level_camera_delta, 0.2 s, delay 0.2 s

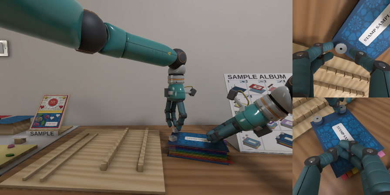R 197 150 416, -54 63 56, 72 -1 70, 0, tips 0 -5 145, 12 4 146, -12 4 146. L 107 138 515, 1 100 -1, 26 -1 -97, 30, tips 0 24 145, 12 -23 146, -12 -23 146. Base. Head 36 4. Camera 213, 0 8 100, 100 0 0

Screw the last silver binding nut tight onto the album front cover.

R501503499499500500500t500502499i500499499m500500500 L502500501499394500502t500501501i500499500m500500500 B500500500
